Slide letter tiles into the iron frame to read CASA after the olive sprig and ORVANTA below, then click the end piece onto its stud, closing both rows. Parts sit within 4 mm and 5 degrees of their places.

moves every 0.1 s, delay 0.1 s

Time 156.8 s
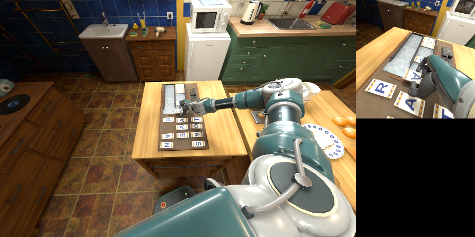C556 R502661375453588498495500600018t518523607i517568608m507545566r490542558l478541553e582567318 E478556

R502502503501500498500m500499500e497500502
Rm500500501e498502501
Rt499502499
hold
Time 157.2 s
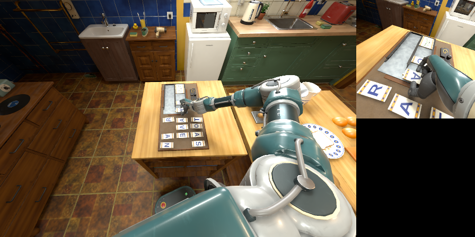C556 R503662377455589498495500600018t518523607i517568608m507544566r490542558l478541553e580566319 E478556

R499500498
R499504499499501500500
R499508500
R499509500
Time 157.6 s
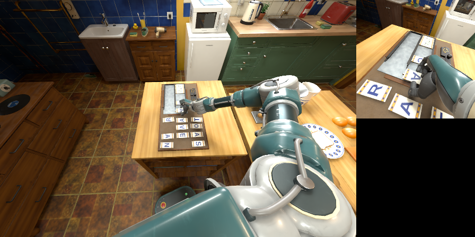C556 R503663377455589498496501600018t518523607i517568608m507544566r490542558l478541553e580566319 E478556

R499508500
hold
R500502499500501500500
Rt500503498i501494498m500500499
